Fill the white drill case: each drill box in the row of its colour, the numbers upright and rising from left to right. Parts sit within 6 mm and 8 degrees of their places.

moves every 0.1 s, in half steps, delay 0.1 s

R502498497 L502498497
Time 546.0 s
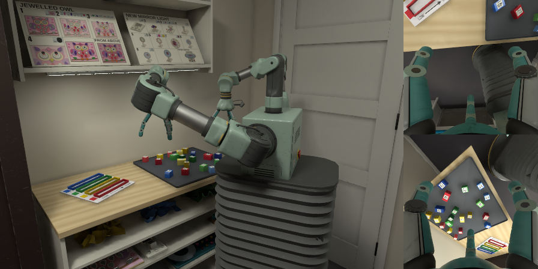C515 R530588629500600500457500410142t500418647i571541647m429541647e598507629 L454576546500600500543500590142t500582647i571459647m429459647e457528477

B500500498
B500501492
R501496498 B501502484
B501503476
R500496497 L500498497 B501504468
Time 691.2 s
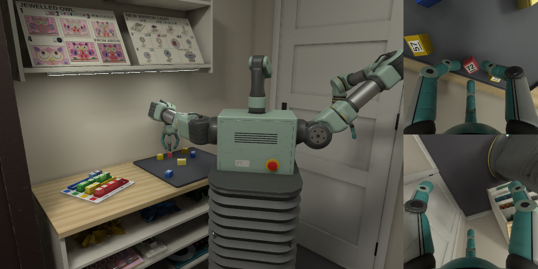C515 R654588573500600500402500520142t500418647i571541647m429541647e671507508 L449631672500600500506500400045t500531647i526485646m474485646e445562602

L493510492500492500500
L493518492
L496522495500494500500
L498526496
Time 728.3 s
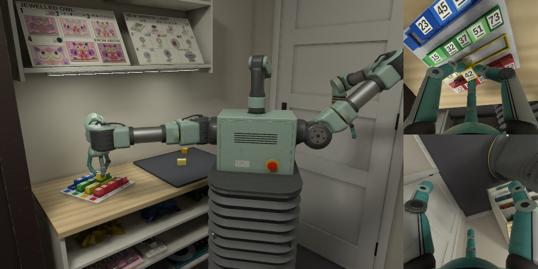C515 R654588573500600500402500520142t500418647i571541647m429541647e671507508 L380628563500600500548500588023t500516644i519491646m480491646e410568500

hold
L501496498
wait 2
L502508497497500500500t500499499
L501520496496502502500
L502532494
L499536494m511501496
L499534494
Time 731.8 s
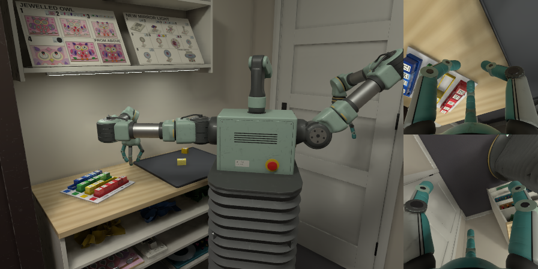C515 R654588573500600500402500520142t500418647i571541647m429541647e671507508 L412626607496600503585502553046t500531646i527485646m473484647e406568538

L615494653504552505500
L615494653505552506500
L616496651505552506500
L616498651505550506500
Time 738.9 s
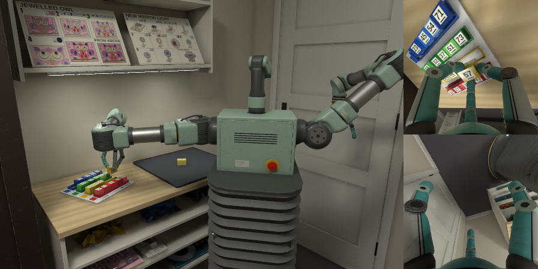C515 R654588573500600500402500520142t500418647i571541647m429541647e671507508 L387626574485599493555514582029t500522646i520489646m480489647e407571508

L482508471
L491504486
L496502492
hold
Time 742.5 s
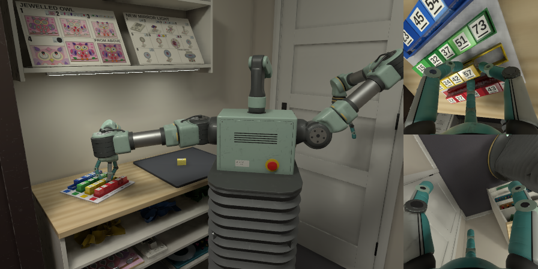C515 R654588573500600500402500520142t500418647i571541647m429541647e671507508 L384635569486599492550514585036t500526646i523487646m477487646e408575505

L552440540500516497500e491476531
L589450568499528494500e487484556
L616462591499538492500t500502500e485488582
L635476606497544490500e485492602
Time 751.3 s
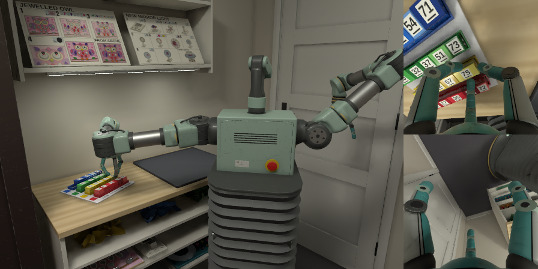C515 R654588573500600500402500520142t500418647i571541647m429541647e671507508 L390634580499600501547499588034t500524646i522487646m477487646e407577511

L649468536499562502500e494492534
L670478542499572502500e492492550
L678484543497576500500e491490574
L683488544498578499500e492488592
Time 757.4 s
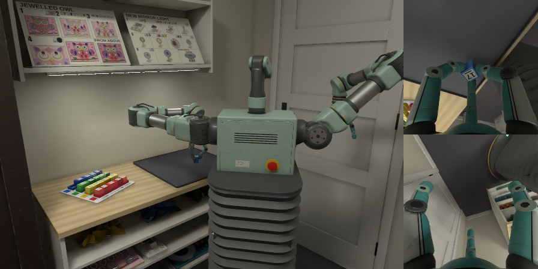C515 R654588573500600500402500520142t500418647i571541647m429541647e671507508 L487624604500600500598500520025t500519644i520491645m480491645e421565578

L314496433500346500500
L314496433499346502500
L314496433499346502500e473530308
L314496433499348502500e490532326
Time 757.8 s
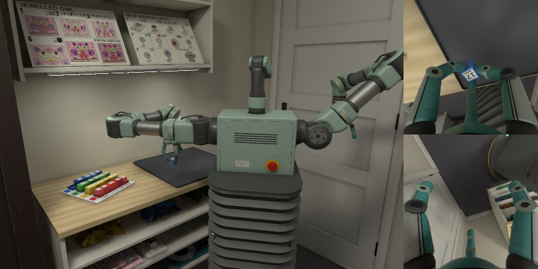C515 R654588573500600500402500520142t500418647i571541647m429541647e671507508 L458623594501600501552499586025t500519644i520491645m480491645e407569545

L314498433500348500500e501532340
L314500433500348500500e510526364
L313500435500348500500e515524388
L313500435499348502500e516520414
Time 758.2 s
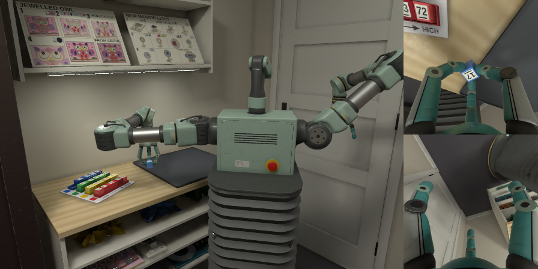C515 R654588573500600500402500520142t500418647i571541647m429541647e671508508 L425623583501600501463500593025t500519644i520491645m480491645e407575514

L313500435499348502500i490502496m510502496e515522438
L313504435499348502500
L313504435499348502500
L313504435500348500500
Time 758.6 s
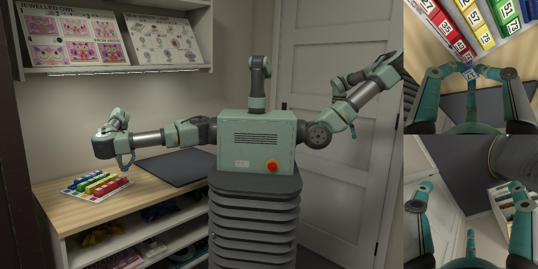C515 R654588573500600500402500520142t500418647i571541647m429541647e671507508 L397624574501600501407500537025t500519644i520491645m480491645e409578505

L313506435500348500500e495490516
L316508438499350502500m510501497e490482536
L330510443499360502500e487478553
L349512450500376503500e487480563
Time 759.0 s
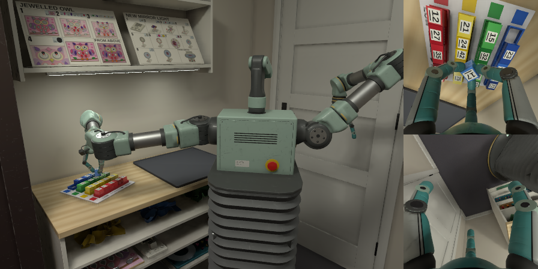C515 R654588573500600500402500520142t500418647i571541647m429541647e671507508 L371625565501600501406502467025t500519644i520491645m480491645e408577507

L380510459500402503500m510502496
L410510469499426504500
L443508482498454503500
L467506490499472502500
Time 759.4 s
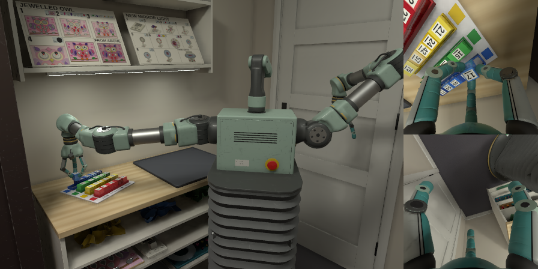C515 R654588573500600500402500520142t500418647i571541647m429541647e671507509 L350627558501600501440502420025t500519644i520491645m480491645e406574516

hold
L494502498
L498500499500498503500i490501496
L500498500
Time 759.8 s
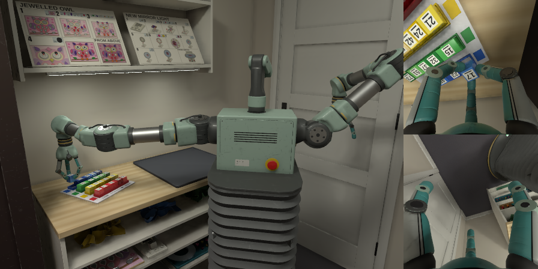C515 R654588573500600500402500520142t500418647i571541647m429541647e671507509 L346629557500600501451501413025t500519644i520491645m480491645e406574520

hold
hold
hold
hold
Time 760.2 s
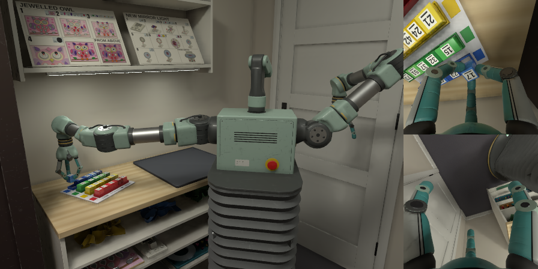C515 R654588573500600500402500520142t500418647i571541647m429541647e671507509 L346629557499600501451500413025t500518644i520491645m480491645e406574520

hold
hold
L504494498
hold
hold
L503496500
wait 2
L503498502501500498500
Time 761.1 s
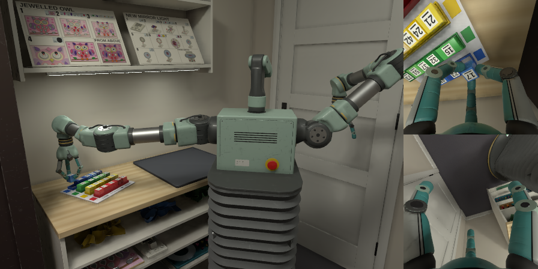C515 R654588573500600500402500520142t500418647i571541647m429541647e671507509 L346629558499600501451500413025t500518644i520491645m480491645e406574519

L504500505
L504508505
L503516502501500498500
L503526502
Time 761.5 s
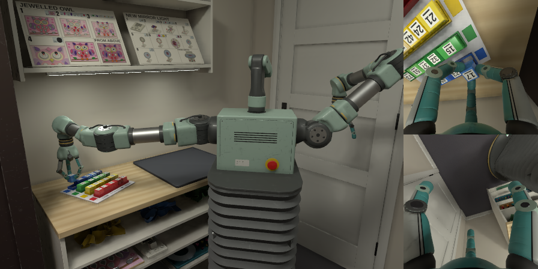C515 R654588573500600500402500520142t500418647i571541647m429541647e671507509 L347629558500600501451501413025t500518644i520491645m480491645e406574520

L505530504
L505532504
L504530501
L504524498
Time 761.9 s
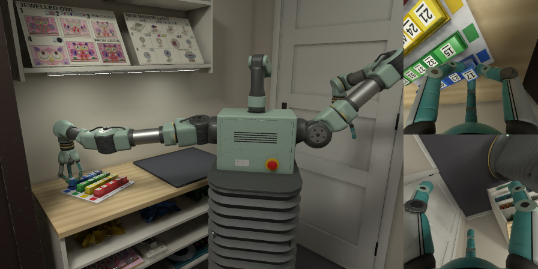C515 R654588573500600500402500520142t500418647i571541647m429541647e671507509 L347635559501600501451502413025t500518644i520491645m480491645e406577521

L501518498
L502512497i491501497
hold
L501502498
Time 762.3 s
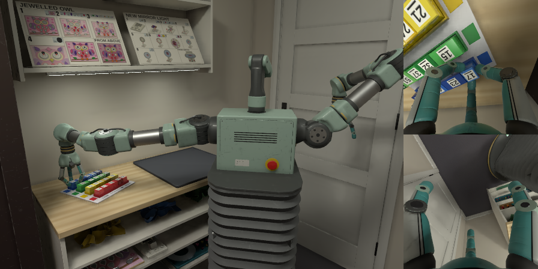C515 R654588573500600500402500520142t500418647i571541647m429541647e671507509 L347638559501600502451502413025t500518644i519491645m480491645e406578521

hold
hold
hold
L502496497i493501498m508501498
Lt500499500i497500499m503501499
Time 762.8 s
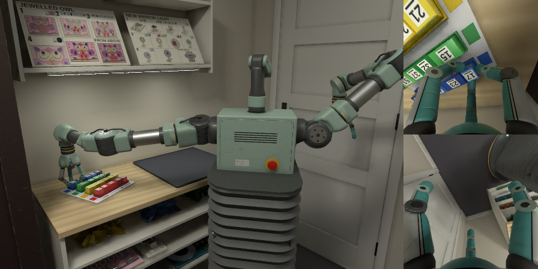C515 R654588573500600500402500520142t500418647i571541647m429541647e671507509 L347638559501600502451502413025t500518644i519491645m480491645e406579521

L502494497t500501500i501500500m499500500
L501490498t500502500i502499500m498499500
L501476498t500503500i502499500m498498500
L502460497t500501500i499500500m501500500
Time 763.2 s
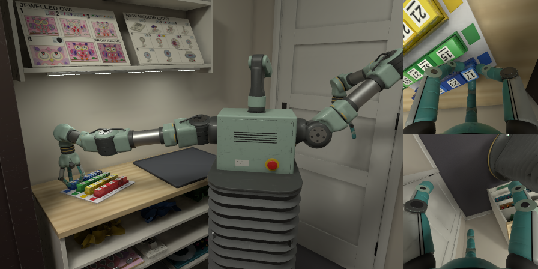C515 R654588573500600500402500520142t500418647i571541647m429541647e671507509 L347637559501600501451502413029t500520644i521490645m478490646e406578521

L505434486t500505500i503497500m497498500e499478484
L510414470t500515502i512492501m489493501
L518396446499500502500t500524502i520487501m482488500
L526384427t500526502i521487501m479486500
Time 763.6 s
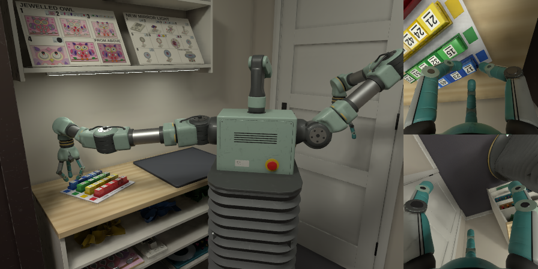C515 R654588573500600500402500520142t500418647i571541647m429541647e671507508 L348628557501600502451502413045t500530645i527485646m472486646e406575519

L529386416t500518501m485490500e513428417
L529394419i508495500
L524416433498500499500t500504500
L520438447m499499500
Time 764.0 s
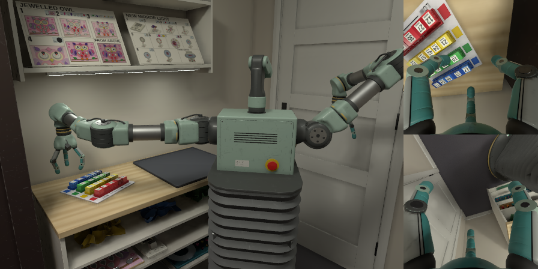C515 R654588573500600500402500520142t500418647i571541647m429541647e671507508 L352612545500600501451501413087t500552647i545475647m455474647e408566506

L512462464i501499500
L508478476
hold
hold
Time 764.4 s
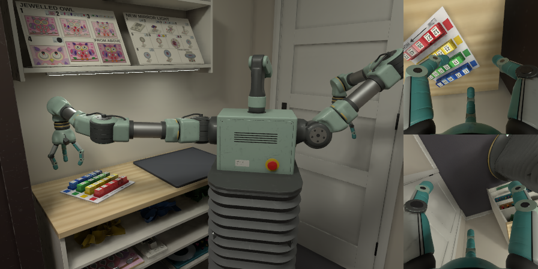C515 R654588573500600500402500520142t500418647i571541647m429541647e671507509 L353606540500600500451500413089t500553647i546474647m455474647e410560500

L502496494
hold
hold
hold
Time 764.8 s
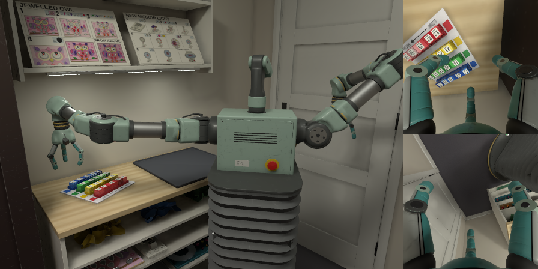C515 R654588573500600500402500520142t500418647i571541647m429541647e671507509 L353606539500600500451500413089t500553647i546474647m455474647e410560500

hold
hold
hold
hold
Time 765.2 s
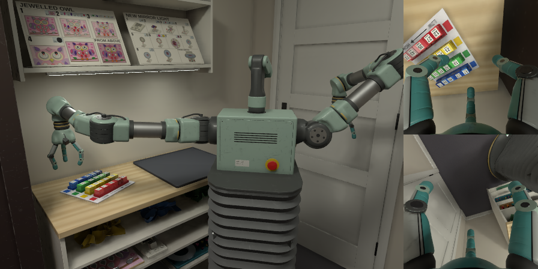C515 R654588573500600500402500520142t500418647i571541647m429541647e671507509 L353606539500600500451500413089t500553647i546474647m455474647e410560500

done
